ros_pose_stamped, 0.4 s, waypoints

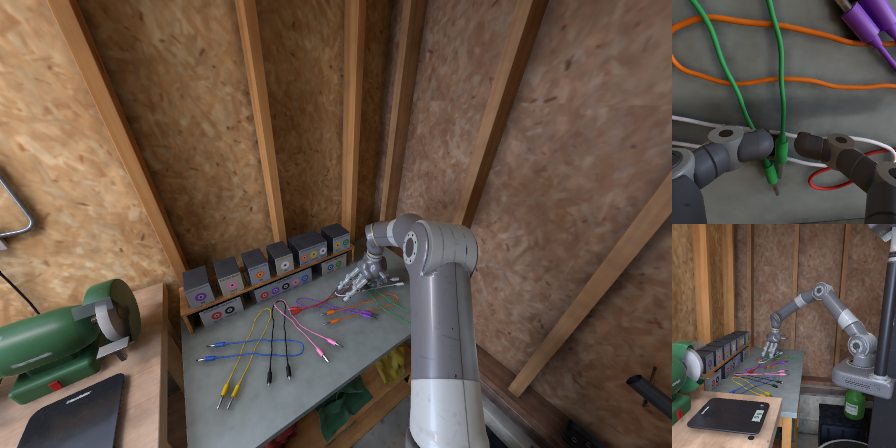R 701 -67 35, 7 3 -100, -27 96 1, 16, tips 0 -21 158, 30 125 157, 0 19 160, -30 125 157. Base. Camera 30 146 737, 86 -9 -49, -11 -99 0
pose: {position: {x: 0.7006, y: -0.0672, z: 0.0346}, orientation: {x: -0.137, y: 0.990, z: 0.010, w: 0.037}}
gripper: {position: 0.0164}
thumb: {thumb_x: 0.0000, thumb_y: -0.0211, thumb_z: 0.1577}
index: {index_x: 0.0303, index_y: 0.1248, index_z: 0.1567}
middle: {middle_x: 0.0000, middle_y: 0.0187, middle_z: 0.1599}
ring: {ring_x: -0.0303, ring_y: 0.1245, ring_z: 0.1569}
base: {forward: 0.0000, left: 0.0000, turn_left: 0.000}

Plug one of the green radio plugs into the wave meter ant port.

pose: {position: {x: 0.6962, y: -0.0673, z: 0.0065}, orientation: {x: -0.137, y: 0.990, z: 0.010, w: 0.038}}
gripper: {position: 0.0166}
index: {index_x: 0.0303, index_y: 0.1247, index_z: 0.1567}
middle: {middle_x: 0.0000, middle_y: 0.0184, middle_z: 0.1600}
ring: {ring_x: -0.0303, ring_y: 0.1243, ring_z: 0.1569}
base: {forward: 0.0000, left: 0.0000, turn_left: -0.001}
